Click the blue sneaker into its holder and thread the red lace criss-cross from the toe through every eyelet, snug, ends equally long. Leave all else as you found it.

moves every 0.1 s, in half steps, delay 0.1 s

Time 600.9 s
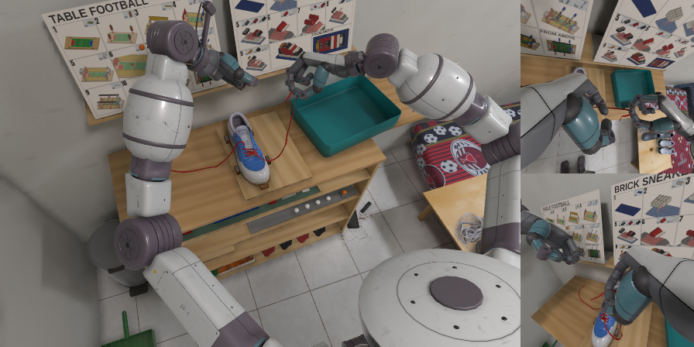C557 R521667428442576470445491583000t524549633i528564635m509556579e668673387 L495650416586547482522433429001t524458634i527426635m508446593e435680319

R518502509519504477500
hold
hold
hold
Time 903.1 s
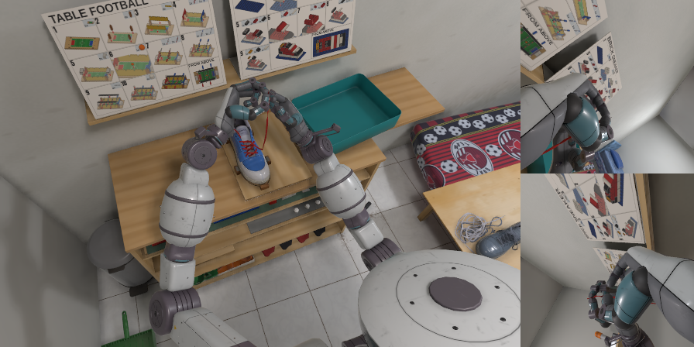C557 R506674422453422459447488584007t524539633i526577635m509554593e605777343 L503659416597481515519518403000t524451633i528435636m509444578e440745294

R502500501
hold
hold
hold
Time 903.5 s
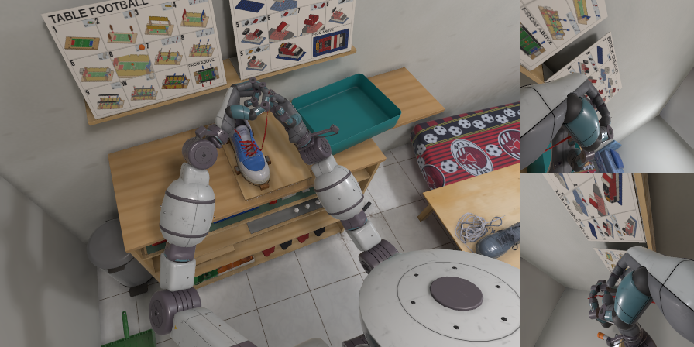C557 R506674422453422459447488584007t524539633i526577635m509554593e602778341 L504659417597481516519518403000t524451633i528435636m509444578e440745293

R496500499 L498500499
hold
hold
hold
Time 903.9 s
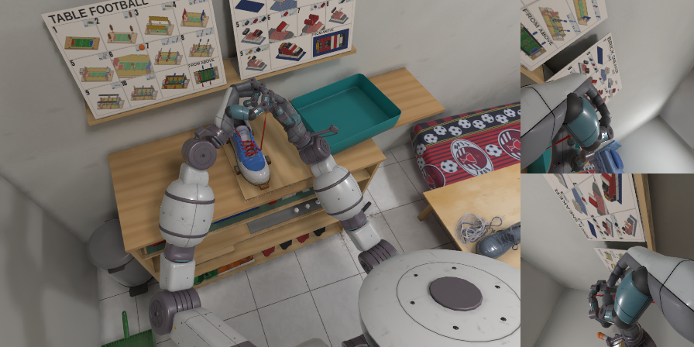C557 R506674421453422459447488584007t524539633i526577635m509554593e602778341 L503659416597481516519518403000t524451633i528435636m509444578e440745293

hold
hold
hold
hold
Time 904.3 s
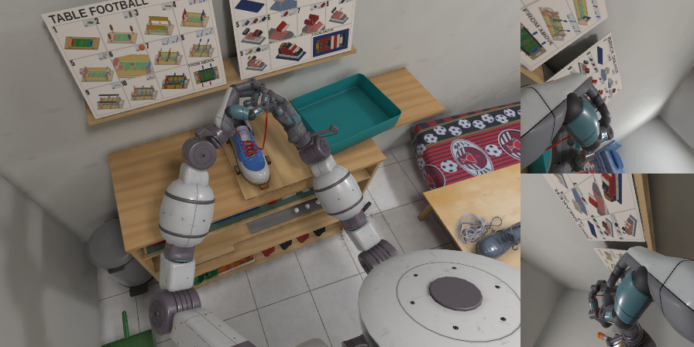C557 R506674421453422459447488584007t524539633i526577635m509554593e602778341 L503659416597481516519518403000t524451633i528435636m509444578e440745293

R491492495
R480484491
R474478489
R478480490
